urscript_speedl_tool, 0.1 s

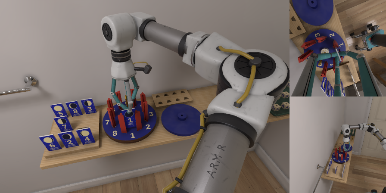R -91 449 474, -2 100 -8, -65 -7 -76, 0, tips 0 -5 198, 6 5 199, -5 1 198. Base. Camera 592, -4 64 77, 100 7 0

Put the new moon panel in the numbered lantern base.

speedl(in_tool([0.002, -0.003, 0.035, 0.00, 0.00, 0.00]), a=5)
rq_move(219)
set_thumb([0.000, 0.000, 0.000])
set_index([0.000, 0.000, 0.000])
set_middle([0.000, 0.000, 0.000])
set_base([0.000, 0.000, 0.00])
